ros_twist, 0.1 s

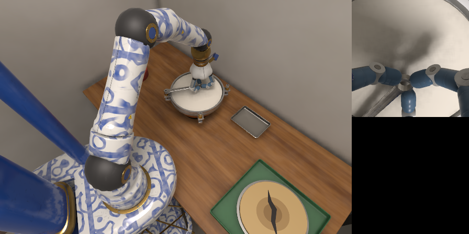R 459 337 902, 2 -1 -100, -8 -100 1, 15, tips 0 -20 131, 9 3 131, -15 6 131. Base. Camera 191 -252 1642, 13 54 -83, 94 -33 -7

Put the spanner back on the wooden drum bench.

twist: {linear: {x: 0.026, y: 0.006, z: -0.001}, angular: {x: 0.00, y: 0.00, z: 0.00}}
gripper: {position: 0.000}
thumb: {thumb_x: 0.000, thumb_y: 0.000, thumb_z: 0.000}
index: {index_x: 0.000, index_y: 0.000, index_z: 0.000}
middle: {middle_x: 0.000, middle_y: 0.000, middle_z: 0.000}
cmd_vel: {linear: {x: 0.000, y: 0.000}, angular: {z: 0.00}}
